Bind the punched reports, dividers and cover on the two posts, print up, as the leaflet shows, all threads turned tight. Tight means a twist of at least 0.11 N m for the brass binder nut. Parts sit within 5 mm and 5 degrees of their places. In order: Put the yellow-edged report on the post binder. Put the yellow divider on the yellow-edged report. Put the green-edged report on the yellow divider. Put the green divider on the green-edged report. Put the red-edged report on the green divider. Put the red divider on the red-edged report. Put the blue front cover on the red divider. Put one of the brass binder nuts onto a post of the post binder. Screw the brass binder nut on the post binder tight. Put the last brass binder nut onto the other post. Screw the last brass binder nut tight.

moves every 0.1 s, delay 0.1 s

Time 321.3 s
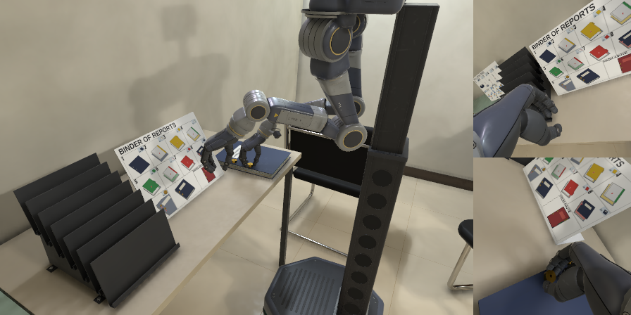C528 R516672564500600500402500483017t514531624i521563625m503562625r487557621l473560609e613602554 L488622471500600500598500481020t515471624i521436626m504436625r488435622l472433609e584596476

R486499497500506500500
R486499497500506501500
R487499497500506501500
R491499498
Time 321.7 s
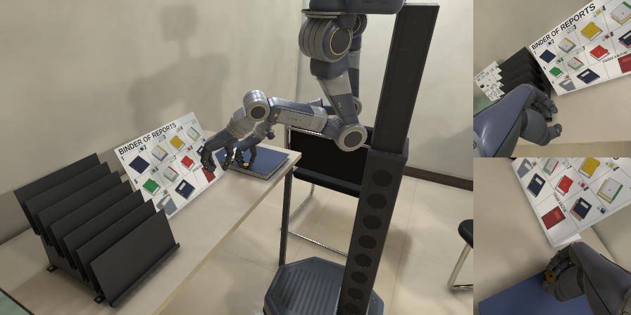C528 R511672563501600500400501492017t514531625i522563625m504562625r487557621l473560609e610602555 L488622471500600500598500481020t515471624i521436626m504436625r488435622l472433609e584596476

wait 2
Rt502517495i499493498m500496498
Rt501506498i500498499m500498499
Rt500499500i500501500m500501500r500501500l500501500
Rt500498500i500502500m500502500r500503500l500503500
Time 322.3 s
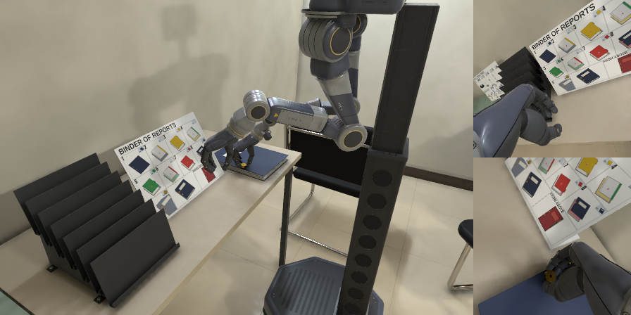C528 R509672563501600500400500494018t514530625i521563625m503562625r487557621l473560609e609602556 L488622471500600500598500481020t515471624i521436626m504436625r488435622l472433609e584596476

Rt500498500i500504500m500504500r500504500l500504500
Rt500497500i500505500m500505500r500505500l500505500
Rt501493499i500507500m500507500r500510500l500509500
Ri500504500r500510500l500509500
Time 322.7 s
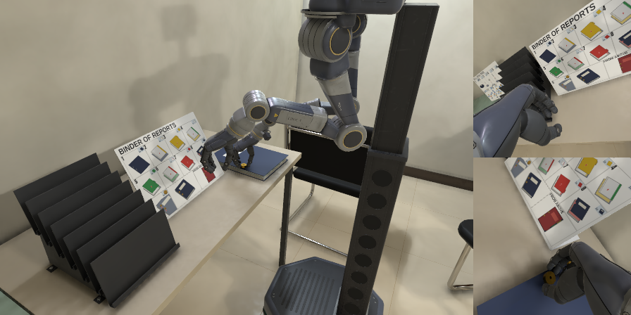C528 R509672563500600500400500494027t514525625i521568625m503567625r487563621l473565609e609602556 L488622471500600500598500481020t515471624i521436626m504436625r488435622l472433609e584596476

Rt501497499l500507500
Rt501500500
R501498499t500502500
R501488500
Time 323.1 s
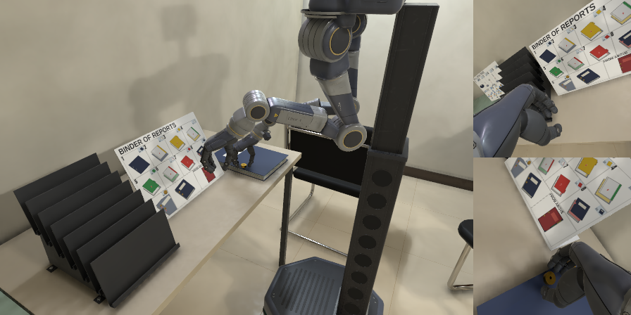C528 R509672563500600500400500494035t515521624i521571625m503571625r487571621l473573609e609602556 L488622471500600500598500481020t515471624i521436626m504436625r488435622l472433609e584596476

R502477501t500500501i500501500m501501500r500501500l500501500
R506470504500501500500t500499500
R512467507t500497500i500503500m500503500r500503500l500503500
R517464512
